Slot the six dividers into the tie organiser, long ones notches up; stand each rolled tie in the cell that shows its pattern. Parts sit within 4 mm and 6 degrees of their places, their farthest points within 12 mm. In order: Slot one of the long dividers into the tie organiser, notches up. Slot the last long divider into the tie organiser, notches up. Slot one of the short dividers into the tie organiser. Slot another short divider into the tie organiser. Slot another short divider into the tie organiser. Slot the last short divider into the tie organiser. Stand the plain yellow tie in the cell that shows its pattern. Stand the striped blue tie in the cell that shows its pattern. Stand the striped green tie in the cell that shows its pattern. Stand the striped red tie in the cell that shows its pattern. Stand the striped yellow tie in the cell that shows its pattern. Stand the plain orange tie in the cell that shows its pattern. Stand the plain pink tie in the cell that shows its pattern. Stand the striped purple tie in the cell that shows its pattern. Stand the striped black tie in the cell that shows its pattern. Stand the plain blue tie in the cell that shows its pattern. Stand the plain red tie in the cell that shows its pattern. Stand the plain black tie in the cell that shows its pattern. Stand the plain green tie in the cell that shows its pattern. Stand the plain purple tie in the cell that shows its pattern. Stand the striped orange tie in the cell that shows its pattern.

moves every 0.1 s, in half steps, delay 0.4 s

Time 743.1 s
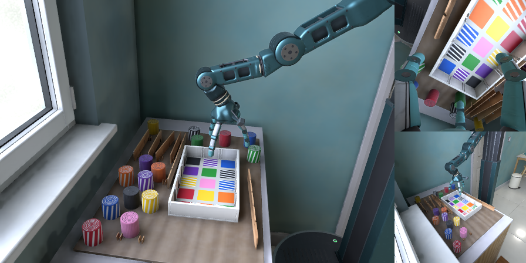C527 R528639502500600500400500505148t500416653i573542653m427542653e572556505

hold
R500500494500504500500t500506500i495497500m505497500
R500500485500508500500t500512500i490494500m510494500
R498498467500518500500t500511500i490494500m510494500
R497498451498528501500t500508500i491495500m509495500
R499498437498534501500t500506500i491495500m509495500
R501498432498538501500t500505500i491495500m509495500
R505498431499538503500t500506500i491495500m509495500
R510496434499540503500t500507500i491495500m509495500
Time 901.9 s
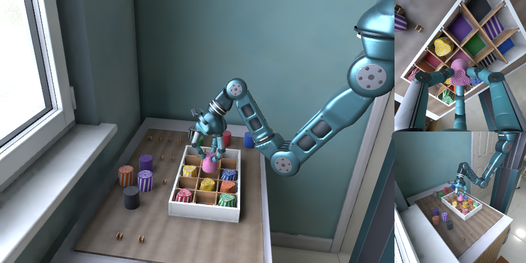C527 R516641485500600500599500513030t500477653i521512653m479512652e574630462

R501556502
R502554499
R500542500
R500528500
R500516500
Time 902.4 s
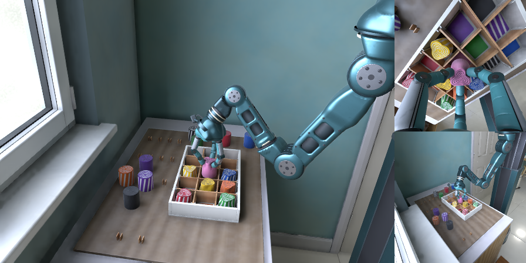C527 R516649485500600500599500513030t500477653i521512653m479512652e577631461

hold
hold
hold
R500498500t500499500i501500500m499501500
R500496500t500490501i508505501m491505501
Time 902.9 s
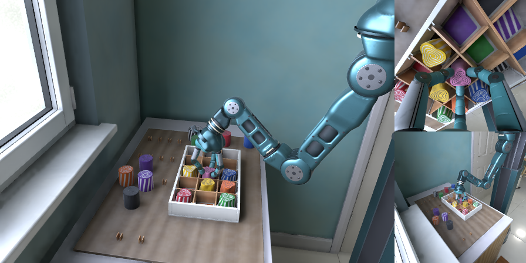C527 R516657485500600500599500513030t500477653i521512653m479512652e581634458

R498492501t500480500i517510500m483510500
R500486500t500479499i518510499m483510500
R498478501t500480500i516509499
R494470500t500493500i508505500
R472460497i502501500
R443456493t500501500
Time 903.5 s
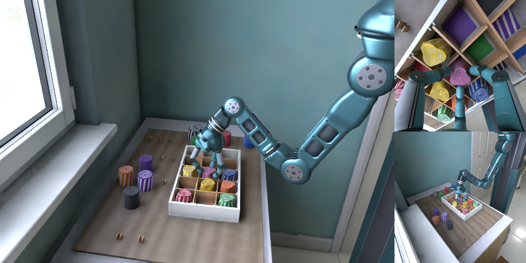C527 R516656485500600500599500513055t500464653i530517653m468518653e581634458

R415470492
R400490490
R393508488
R393514488
R393520488
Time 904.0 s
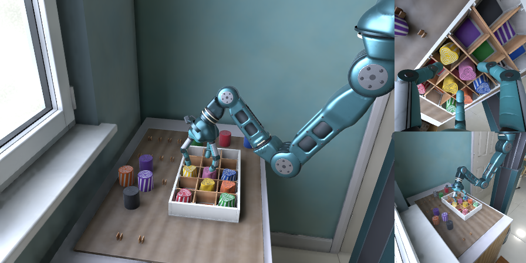C527 R508647484500600500599500513077t500453653i541524653m460523653e574630461

R395522488
R400524490
R409522492
R433516494501502504500
R459510496
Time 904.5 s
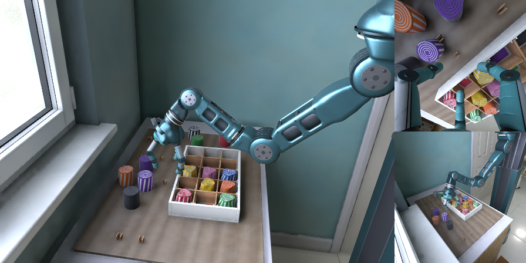C527 R480649481501600500599499513077t500453653i541523653m460523653e556618462

R480506498
hold
hold
hold
R498518501t500506500i495497500m505497500
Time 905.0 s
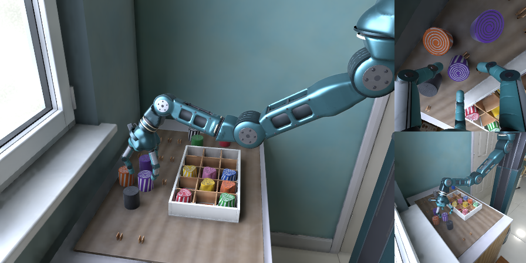C527 R463654479501600500599499512077t500453653i541523653m460523653e543605462

R498530501t500511500i490494500m510494500
R500526500t500512500i490494500m510494500
R500512500t500512500i489494500m511494500
Rt500512500i489494500m511494500
Rt500502499i497498499m503498499
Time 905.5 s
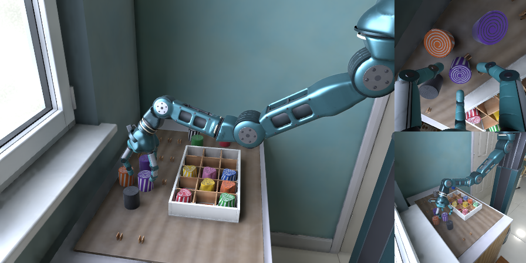C527 R462656479500600500599500512071t500456653i538522653m462522653e542605462

R500500500t500504499i494497498m505497498
Rt500505499i495497498m505497498
hold
hold
hold
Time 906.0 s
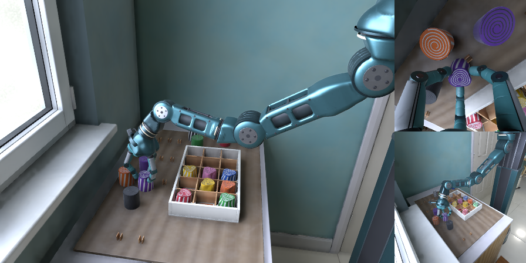C527 R462658479500600500599500512042t500470652i526515652m475515652e543605462

Ri497498499m503498499
R500498500
R500484500
R500466500
R500436500
R503414503i498499500
R524410517499506498500m502499500
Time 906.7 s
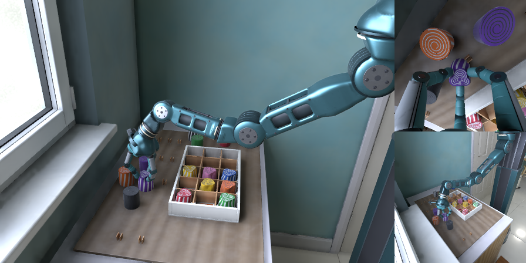C527 R462658479500600500599500512033t500475652i522512651m479512651e543605462

R553426533499514498500
R577454551499520498500t500502499i498499499
R591480559499522498500m503498499
R596496564499524498500i498499499
R596504564499524498500t500502500
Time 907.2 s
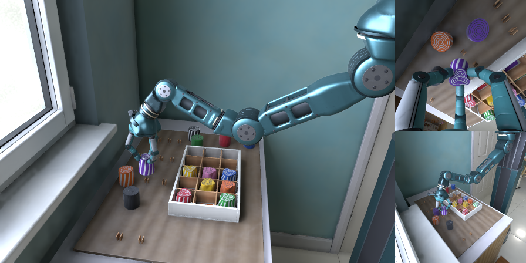C527 R465640481500600500600500509032t500475652i521512652m479512651e542603463

R596510564499524498500
R596514564500524500500i498499500
R596516564500524500500
R594516562499524498500i497498499
R589516560499522498500t500502499
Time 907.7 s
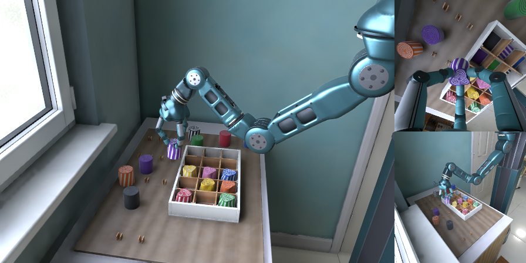C527 R489636497499600500599501489031t500476652i521512651m480512651e554614469

R582514553499520498500
R563510540499516498500
R540506525501512497500
R518504511
hold
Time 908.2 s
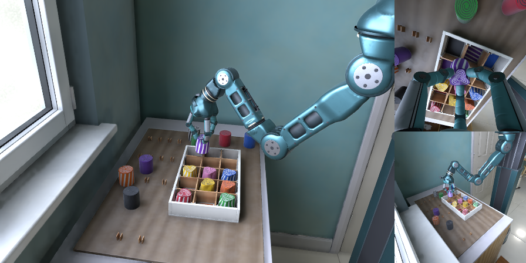C527 R513640513499600499595501468030t500477652i520512651m480511651e569623474

R500500500
hold
R500500500
R500508500
R501520502
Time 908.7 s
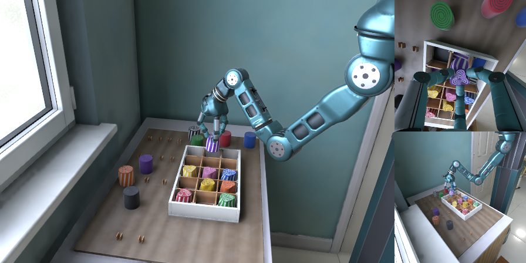C527 R521641518500600500592500461029t500477651i520511651m480511651e574625475

R501538502
R500552500
R500556500
R500550500501500502500
R500536500
R500522500
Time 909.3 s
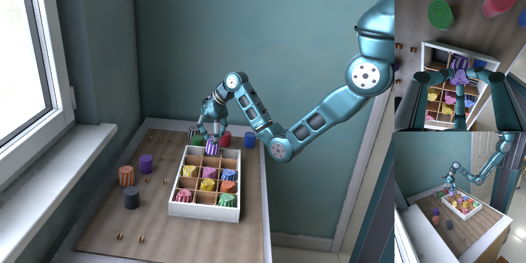C527 R521645518500600500592500462029t500477651i520511651m480511651e575626474

R500510500
hold
hold
R500498500t500501500i498499500
R500494500t500495501i504502501m497502501
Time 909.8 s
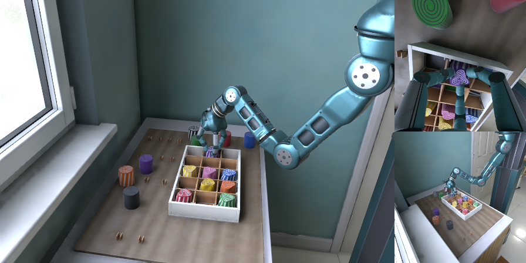C527 R521656518500600500592500461029t500477651i520511651m480511651e579629470

R500490500t500484501i513508501m487508501
R500488500t500478501i519511501m481511501
R499480498t500482500i516509500m483510500
R499472503t500491500
R492460521500502500500
R484454547502506499500i502501500
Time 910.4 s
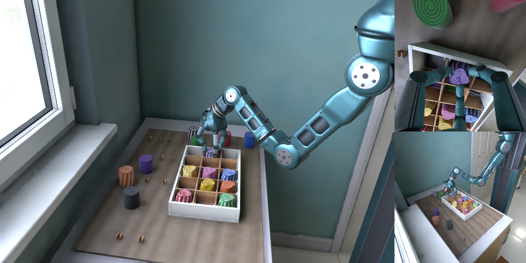C527 R521656518500600500592500461048t500466653i527516652m473516652e579629470

R475468571504508499500
R468488588504510501500
R466504597504510501500
R466510597507510502500
R466516595507510502500
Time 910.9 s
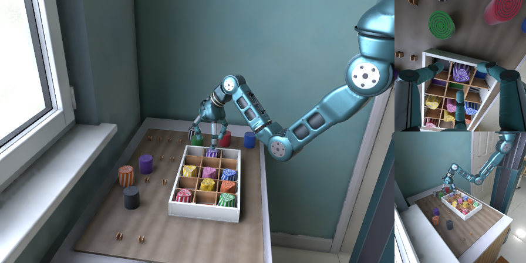C527 R518647525500600501591501459077t500454653i540523652m459524652e575625475

R466520595507510502500
R466522591506510500500
R471522581506508500500
R479516559507506502500
R486510536505504503500
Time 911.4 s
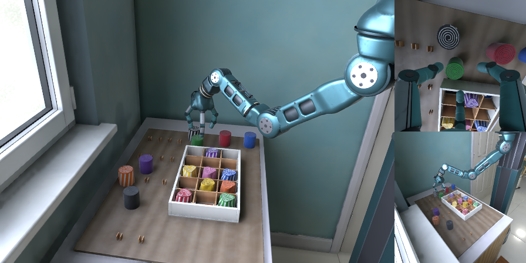C527 R510649549500600504587502451077t500453653i540523652m459524652e567612489

R492504515
R496500506
hold
hold
R500522500t500503500i498499500m502499500
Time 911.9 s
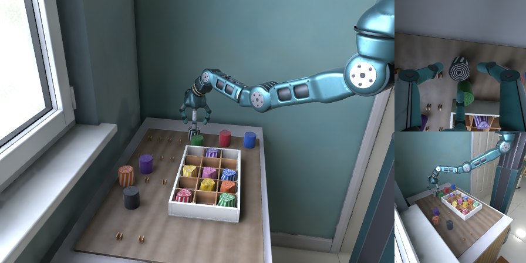C527 R504653565500600508584504446077t500453653i540523652m459524652e561595500

R502540499t500509500i493496500m507496500
R502534499t500512500i490494500m510494500
R501514502t500513500i490494500m510494500
Rt500513500i490494500m510494500
Rt500506500i490494500m510494500
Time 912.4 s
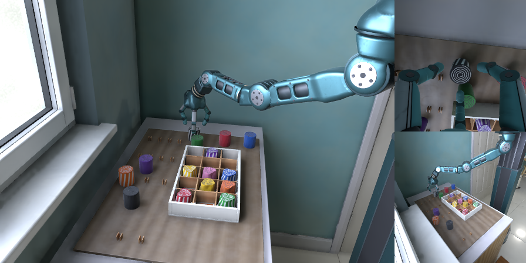C527 R504656566500600508584504446075t500455653i539523652m460523652e560593500

R499500498t500506500i496497500m505497500
Ri495497500m505497500
Rt500504499i497498499m503498499
R500500500t500505498i494496498m506497498
hold
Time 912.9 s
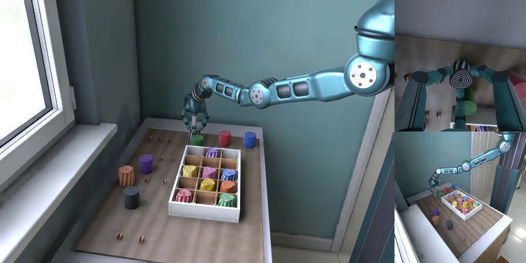C527 R504659566500600509584505446041t500472653i525514653m474515653e560592501

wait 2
R500486500i497498499
R500468500m503498499
R500444500
R501422497
R508414480500494500500
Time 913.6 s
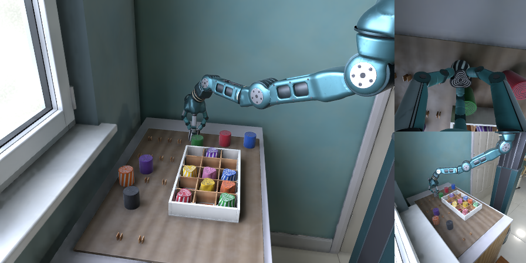C527 R504659566500600508584505446031t500477652i521512652m478513652e560592501

R518420458499488498500
R533446433499480498500
R541470413499474498500
R546492403497472499500
R544500402497470499500
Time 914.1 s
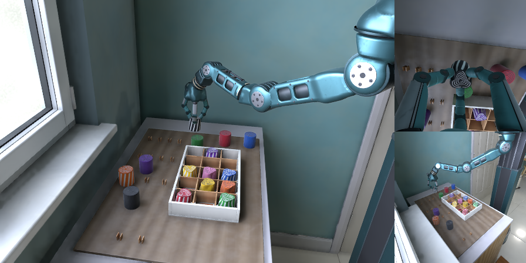C527 R504643565499600509585505447030t500477652i520512652m479512652e561595499

R545506404497470499500
R546510403497470499500
R546512403497470499500
R545514404499470498500
R545516404499472498500
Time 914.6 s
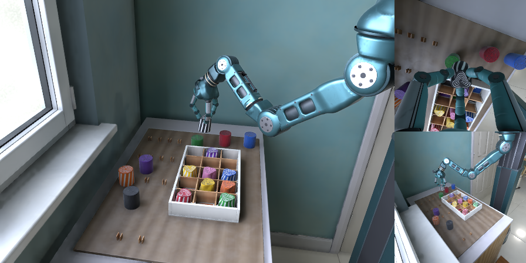C527 R514635543498600509594505467030t500477652i520511652m479512652e569613489

R545516404497472499500
R542516409497472499500
R537514419497474499500
R527512439497480499500
R517508461497488499500
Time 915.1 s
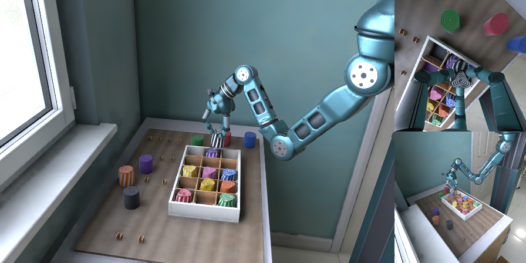C527 R526638518496600509600505493030t500478652i520511652m479512652e578627475

R509504482
R503500495498498501500
hold
hold
hold
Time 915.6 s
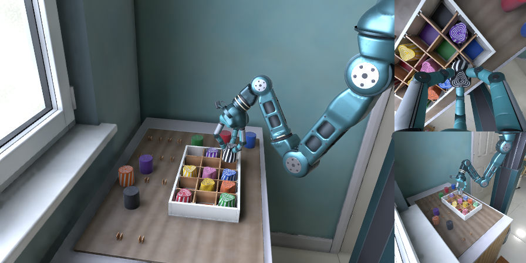C527 R535641500495600507599504512030t500478652i520511652m479512652e586633465

R498510501
R499522503
R499538503
R501550502
R500554500
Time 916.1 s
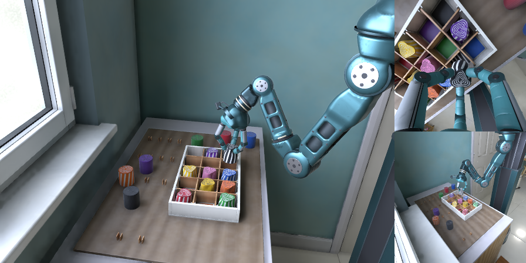C527 R535641499495600506599505513030t500478652i520511652m479512652e586633465

R500550500
R499536498
R500522500
R500510500
hold
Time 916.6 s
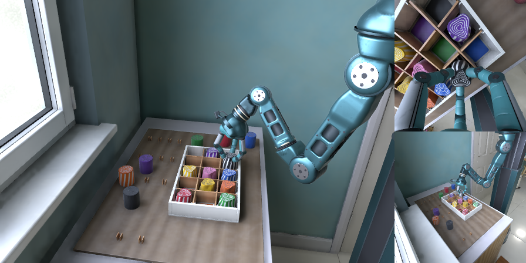C527 R535652499495600506599504513030t500478652i520511652m479512652e591636460

hold
hold
R500498500t500499500i500500499m501500500
R500496500t500490501i508505501m492504501
R500492500t500480501i518510501m483510501
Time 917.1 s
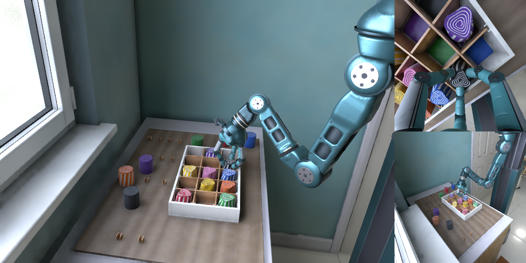C527 R535657499495600506599505513029t500478652i520511652m479512652e593637458

R500488500t500479500i519511501m482510500
R500478500m487508500
R503470501m489506500
R511458520500506500500t500498500
R520452542499512498500m499501500
R532462567497518499500
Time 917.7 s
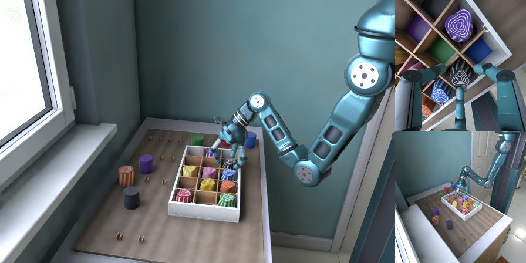C527 R535655499495600506599505513067t500457652i536521653m466520652e593637458

R542484585497522497500
R547500594497526497500
R545508595497526497500
R545514595497526497500
R545518595497526499500
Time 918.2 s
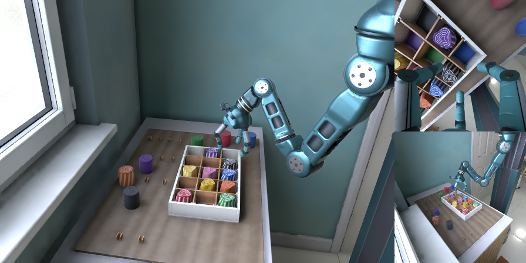C527 R540645510496600506600504503077t500453652i540523652m459524652e589634466

R547522592497526499500
R546522590497524499500
R542520585497522499500
R538518578497522499500
R529514558499516498500
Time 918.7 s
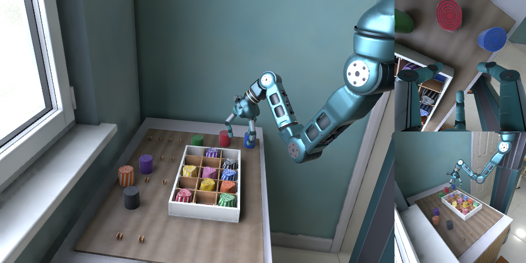C527 R552649534499600502598502480077t500453652i540523652m459524652e591629479

R518510536500510500500
R507504517
hold
R499500498502500499500
R499500498
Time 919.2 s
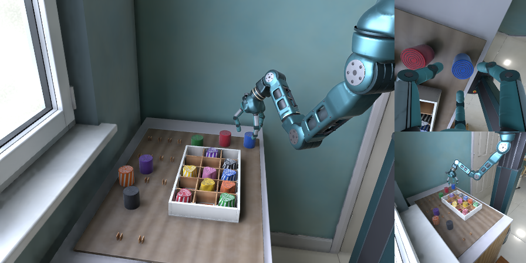C527 R562654554500600499593499462077t500453652i540523652m459524652e595624489

R500502500t500503500i498499500m502499500
R500516500t500508500i493496500m507496500
R500530500t500512500i490494500m510494500
R500526500t500512500i489494500m510494500
R500510500t500512500i489494500m510494500
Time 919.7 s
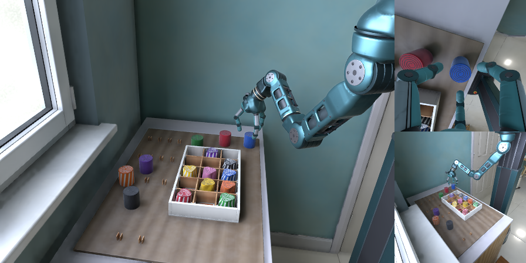C527 R563654555500600500592500461077t500453652i540523652m459524652e595623490

Rt500511500i490494500m510494500
R500500500t500502499i497498499m503498499
Rt500504499i495497498m505497498
Rt500504499i495497498m505497498
hold
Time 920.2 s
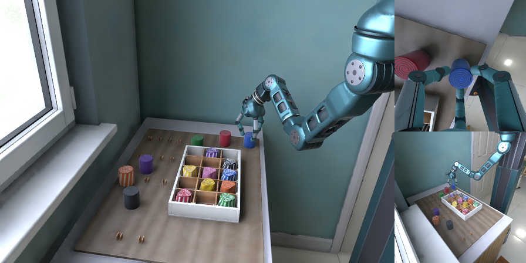C527 R563658555500600500592500461045t500470652i527515653m472516653e595624489

hold
hold
hold
R500488500
R500472500m502499500
R500448500
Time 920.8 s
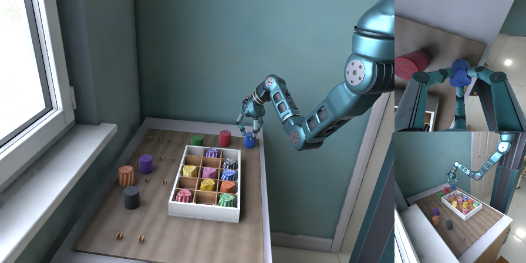C527 R563658555500600500592500461033t500475652i521512651m478513651e595624489

R499426498
R494414487t500502500i498499500
R483416474
R467442450i497498499m502499499
R452468429t500502499i497498499m503498499
R445494415
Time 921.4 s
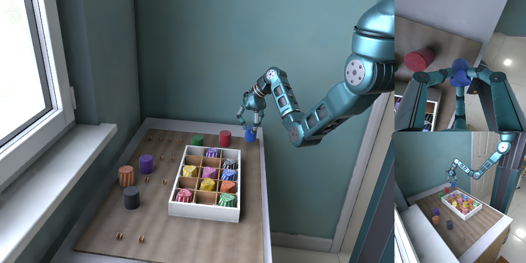C527 R563649555500600500592500461033t500476652i521512651m478513652e595622492

R445506413
R445514415
R446516419
R450518424
R456518430
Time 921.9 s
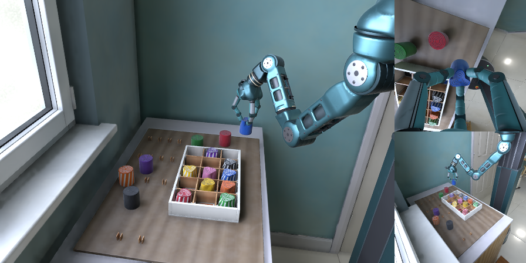C527 R554636541500600500592500461030t500477652i520511651m479512651e589623489

R467514450
R479508469
R491504486
hold
R500500500
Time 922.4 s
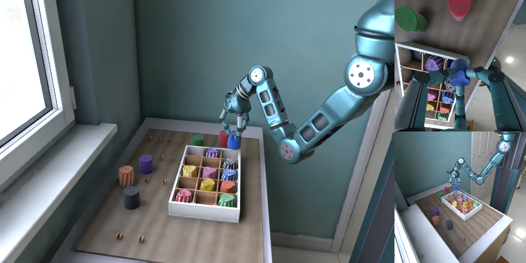C527 R540640520500600500592500461029t500477651i519511651m480512651e584629475

hold
hold
R500508500
R498520501
R500538500
